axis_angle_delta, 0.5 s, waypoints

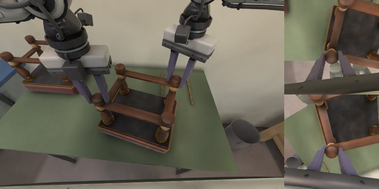R 441 -131 238, -1 0 -100, 67 74 0, 40. L 368 130 239, -1 0 -100, 2 -100 0, 40. Base. Camera 147 -2 539, 61 -2 -79, -3 -100 0

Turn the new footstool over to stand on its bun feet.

right position: -1.9 -0.1 -0.5; rotation: 0.01 -0.01 -1.00 13.9; gripper: 0.1
left position: 4.5 1.0 -0.6; rotation: 0.03 -0.03 -1.00 13.2; gripper: 3.0
base: 0.0 0.0 0.0
